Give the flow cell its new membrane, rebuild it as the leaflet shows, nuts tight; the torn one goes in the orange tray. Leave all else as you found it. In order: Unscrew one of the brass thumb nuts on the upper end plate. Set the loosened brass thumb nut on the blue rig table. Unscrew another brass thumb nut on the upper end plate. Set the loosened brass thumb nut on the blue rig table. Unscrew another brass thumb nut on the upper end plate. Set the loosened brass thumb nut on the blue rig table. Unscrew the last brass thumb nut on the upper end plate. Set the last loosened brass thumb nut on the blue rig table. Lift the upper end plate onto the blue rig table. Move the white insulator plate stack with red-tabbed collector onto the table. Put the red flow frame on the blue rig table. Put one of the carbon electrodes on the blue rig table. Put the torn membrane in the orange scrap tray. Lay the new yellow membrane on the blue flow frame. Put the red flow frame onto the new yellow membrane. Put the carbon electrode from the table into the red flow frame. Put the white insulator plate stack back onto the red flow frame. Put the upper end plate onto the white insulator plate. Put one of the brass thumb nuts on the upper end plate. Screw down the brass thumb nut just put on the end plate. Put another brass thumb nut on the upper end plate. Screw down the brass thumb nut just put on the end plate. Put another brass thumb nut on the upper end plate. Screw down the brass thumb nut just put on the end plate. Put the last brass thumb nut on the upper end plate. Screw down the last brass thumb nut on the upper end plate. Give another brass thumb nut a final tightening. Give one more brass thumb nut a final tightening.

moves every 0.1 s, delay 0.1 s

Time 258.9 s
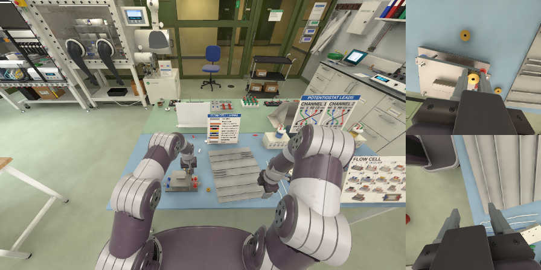C544 R578678325500600500498500600065e566557297 L480697364500600500600500496025e469585322

L499499500500557501500
L499499500501558501500
L499499500501558500500
L499499500501558500500
L499499500501558501500
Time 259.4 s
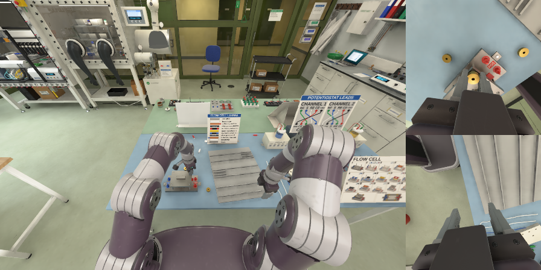C544 R578678325500600500498500600065e566557296 L480697364500600499541499409025e469585322

L499499500501557501500
L500499500501558500500
L500499500500558500500
L499499500500558500500
L499499499501550500510
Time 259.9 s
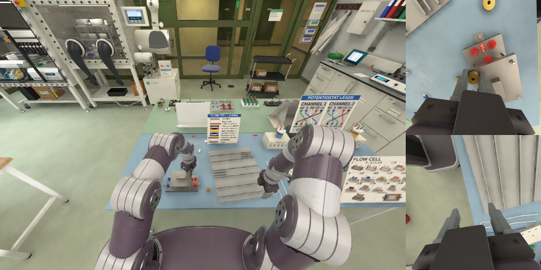C544 R578678325500600500498500600065e566557296 L480697364500600500436499423025e469586322

L499499499501508500508
L499499499500464500500
L499499499500446500500
L499499499500442499500
L500499499500442499500
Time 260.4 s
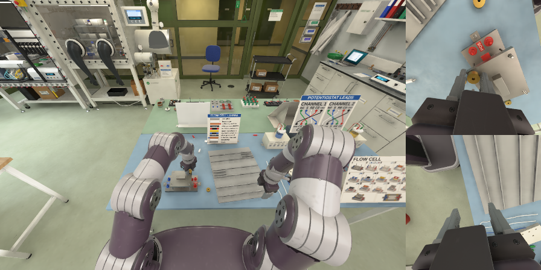C544 R578678324500600500498500600065e566557296 L480697364499600500442500419033e469585322

L500500499500443500500
L499500499500442500500
L499499499500442499500
L499499499500442499500
L499499498500443500500
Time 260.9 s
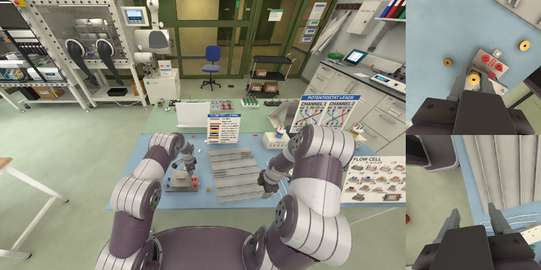C544 R578678324500600500498500600065e566557296 L480697364500600500548500412033e469585322

L500499498500442500500
L500499499500442499500
L499499499500442499500
L499499499500443499500
L499499499500442499500
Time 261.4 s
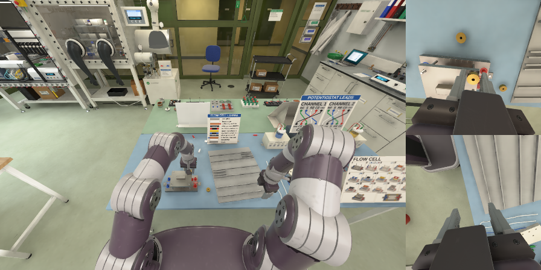C544 R578678324500600500498500600065e566557296 L480697364500600500600500504033e469585322

L500499499500442499500
L500499499500442500500
L499499499500442500500
L499499499500442499500
L499499499500443499500
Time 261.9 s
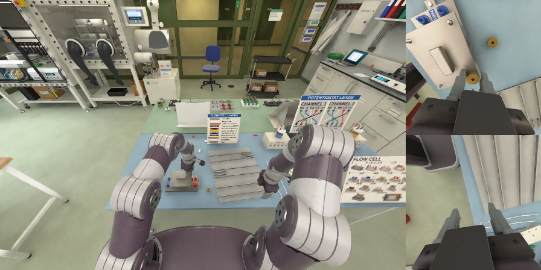C544 R578678324500600500498500600065e566557296 L480697364500600500540500592033e469585322

L500499499500443500500
L500500499500443500500
L499500499500443500500
L499499499500447500500
L499499499501466500500
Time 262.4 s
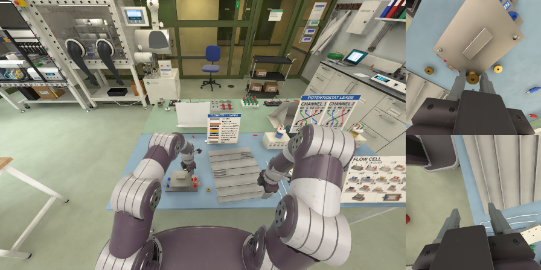C544 R578678324500600500498500600065e566557296 L480698364500600500436500577033e469586322

hold
L500499499500499500500
hold
hold
L499499499500525500487
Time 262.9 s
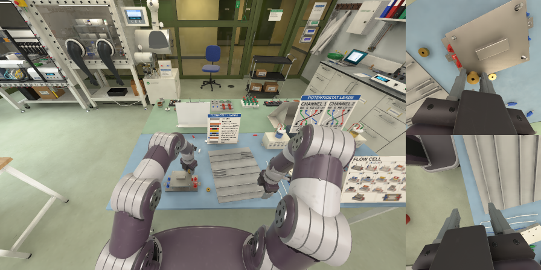C544 R578678324500600500498500600065e566557296 L480697364500600500416500555033e469585322

L499499499500550500500
L499499500500558500500
L499499500500558500500
L499499500501558500494
L499499500501557500500
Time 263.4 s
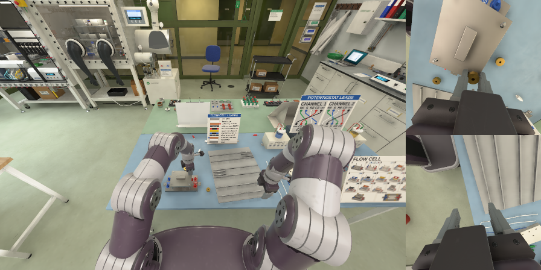C544 R578678325500600500498500600065e566557297 L480697364500600500483500599025e469586322

L499499500500557500500
L499499500500557500500
L499499500500558500500
L499499500501559500500
L499499500501558500500
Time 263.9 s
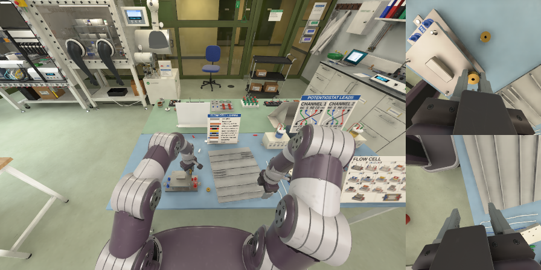C544 R578678325500600500498500600065e566557297 L480698364500600499581500559025e469586322

L499499500500557501500
L499499500500557501500
L499499500501558500500
L499499500501558500500
L499499500501558500500
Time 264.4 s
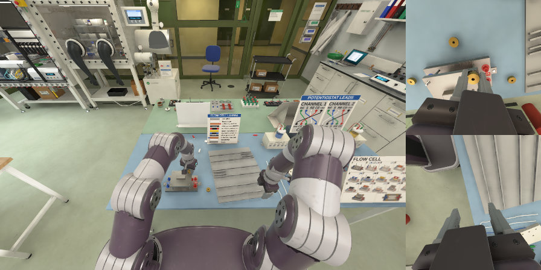C544 R578678325500600500498500600065e566557297 L480698364500600499589500454025e469586322

L499499500500558501500
L499499500501558501500
L499499500501558500500
L499499500501557500500
L499499500501558500500
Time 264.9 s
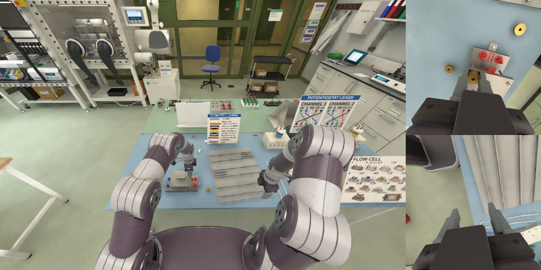C544 R578678325500600500498500600065e566557296 L480698364500600499498499400025e469586322

L499499500501558500500
L499499500501558500500
L499499500501549500510
L499499500501509500508
L499499500501465500500
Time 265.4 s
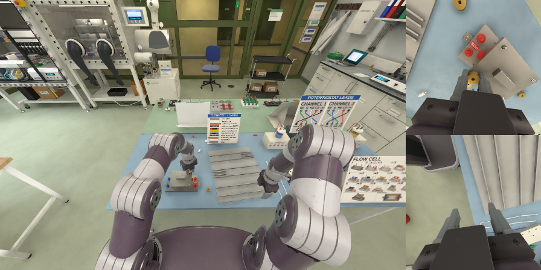C544 R578678325500600500498500600065e566557296 L480698364500600499412500453025e469586322

L499499498500445500500
L499499498500442500500
L500499499500442500500
L500500499500442500500
L499500499500443499500
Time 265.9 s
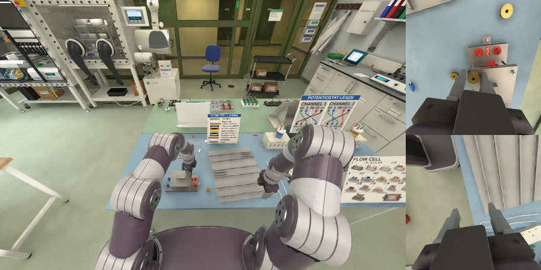C544 R578678324500600500498500600065e566557296 L480698364500600500483500401033e469586322

L499499499500442499500
L499499499500442500500
L500499499500443500500
L500499499500443500500
L499499499500443499500
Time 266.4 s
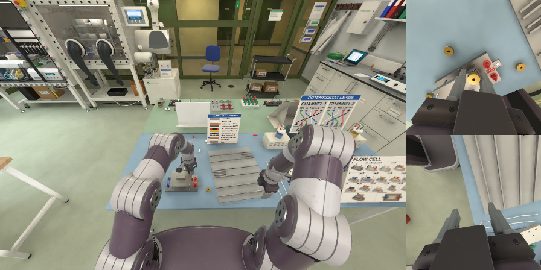C544 R578678324500600500498500600065e566557296 L480698364500600500581500442033e469586322

L499499499500442499500
L499499499500442500500
L500499499500443500500
L500499499500442499500
L499499499500442499500
